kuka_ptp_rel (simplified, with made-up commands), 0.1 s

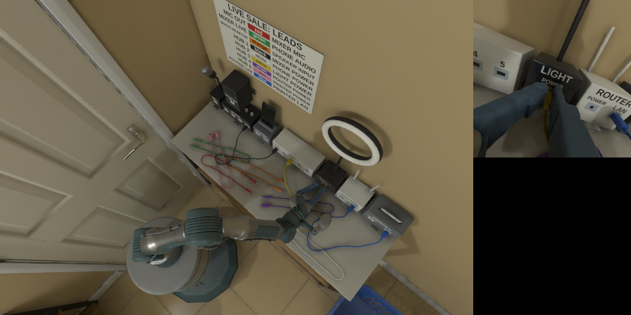R joints 58 41 105 129 56 20, 551 -530 897, 94 -29 -17, -28 -96 10, 9. Torso joints 20. Base. Camera 188 -495 2046, 27 28 -92, 45 -88 -14

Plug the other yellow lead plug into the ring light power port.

PTP_REL {A1 -0.29, A2 0.34, A3 -0.57, A4 0.17, A5 -0.30, A6 0.11}
GRIP(0.0)
